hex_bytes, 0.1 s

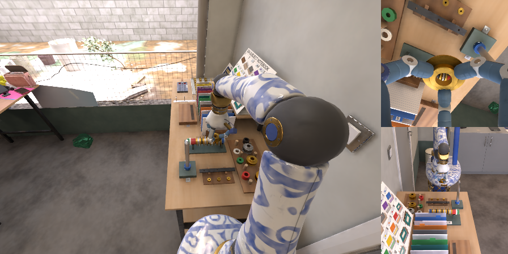R 108 491 465, 0 100 0, -100 0 2, 30, tips 0 -23 132, 19 11 130, -20 12 131. Base. Camera 735, 0 68 74, 100 0 0

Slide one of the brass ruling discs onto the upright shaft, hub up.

82F9337EE800800800E44800800800800800800800800800800800800
